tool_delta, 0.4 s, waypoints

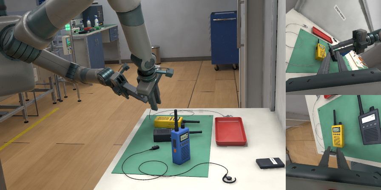R 20 415 1304, 13 83 54, -45 54 -71, 24. L -27 399 1360, 66 23 -72, -31 -79 -53, 24. Camera 1336, -2 27 96, 100 8 0

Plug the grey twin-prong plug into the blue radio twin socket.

R490496497513509537476 L500500500500500500500
